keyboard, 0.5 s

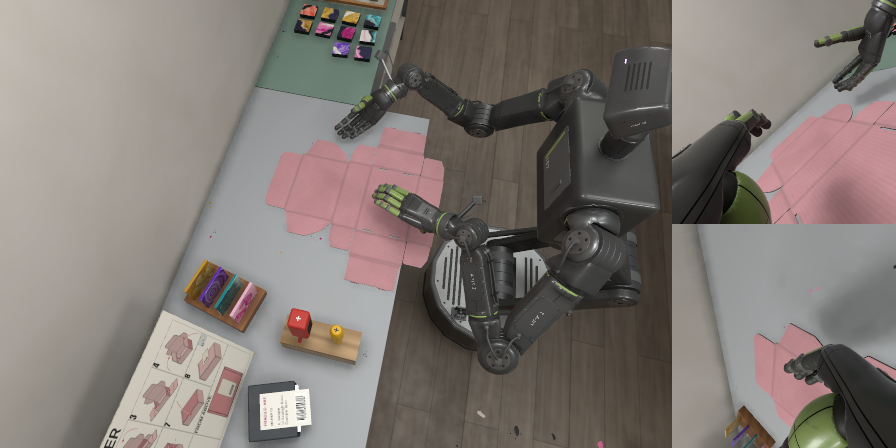R 19 1044 824, -71 -15 -69, -36 92 17, 96, tips 15 -12 123, 21 104 125, 4 106 125, -12 107 122, -28 104 102. L 158 1071 543, -41 87 29, 71 50 -50, 96, tips 15 36 106, 21 -130 107, 4 -131 108, -12 -131 104, -31 -125 83. Base. Camera 2025, -1 90 43, 100 1 0

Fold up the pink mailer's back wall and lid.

R> w1 L> w2 B -36 -124 8.0
